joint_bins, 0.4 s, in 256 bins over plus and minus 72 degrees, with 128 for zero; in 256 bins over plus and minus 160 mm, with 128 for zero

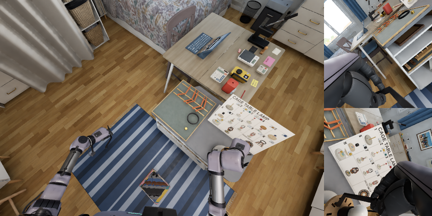R joints -26 3 124 -37 -75 21, 281 -398 294, -20 -42 -88, 89 -45 1, 0, tips 15 39 124, 21 53 126, 5 53 125, -12 43 56, -28 40 51. L joints -19 34 83 87 -39 -78, 322 400 91, 15 -8 -99, -76 63 -17, 0, tips 15 -36 124, 21 -55 125, 5 -45 63, -12 -43 56, -28 -40 51. Torso joints 639. Base. Head 5 69. Camera 216 5 1006, 36 3 -93, 9 -100 0

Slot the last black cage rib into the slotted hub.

127 129 126 128 130 131 0 128 128 128 128 128 128 128 128 128 128 128 128 128 128 128 128 128 128 128 128 128 0 128 128 128 128 128 128 128 128 128 128 128 128 128 128 128 128 128 128 128 128 128
